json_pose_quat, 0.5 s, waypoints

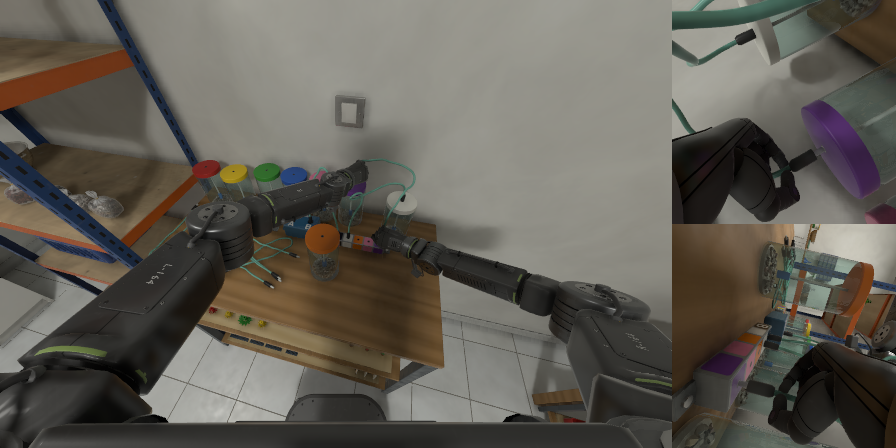R 607 -152 80, 88 9 -47, -1 98 18, 0, tips 15 30 91, 16 44 92, 6 38 52, -8 36 47, -19 36 43. L 761 -61 226, 94 14 -31, -15 99 0, 0, tips 15 -30 91, 16 -44 92, 6 -38 53, -8 -36 47, -18 -35 42. Base. Head 0 49. Camera 133 -2 672, 66 0 -75, 0 -100 0
{"right": {"position": [0.607, -0.152, 0.080], "rotation": [0.508, 0.041, 0.856, 0.080], "gripper": 0.000, "thumb": [0.015, 0.030, 0.091], "index": [0.016, 0.044, 0.092], "middle": [0.006, 0.038, 0.052], "ring": [-0.008, 0.036, 0.047], "little": [-0.019, 0.036, 0.043]}, "left": {"position": [0.761, -0.061, 0.226], "rotation": [0.586, -0.063, 0.807, 0.043], "gripper": 0.000, "thumb": [0.015, -0.030, 0.091], "index": [0.016, -0.044, 0.092], "middle": [0.006, -0.038, 0.053], "ring": [-0.008, -0.036, 0.047], "little": [-0.018, -0.035, 0.042]}, "base": [0.000, 0.000, 0.000], "head": [-0.001, 0.849]}

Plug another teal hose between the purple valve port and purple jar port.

{"right": {"position": [0.606, -0.152, 0.075], "rotation": [0.508, 0.041, 0.857, 0.079], "thumb": [0.018, 0.052, 0.075], "index": [0.021, 0.023, 0.074], "middle": [0.006, 0.038, 0.051], "little": [-0.018, 0.036, 0.043]}, "left": {"position": [0.760, -0.060, 0.221], "thumb": [0.019, -0.054, 0.073], "index": [0.022, -0.022, 0.073], "middle": [0.006, -0.038, 0.052], "ring": [-0.009, -0.036, 0.047], "little": [-0.018, -0.035, 0.043]}, "head": [0.001, 0.848]}
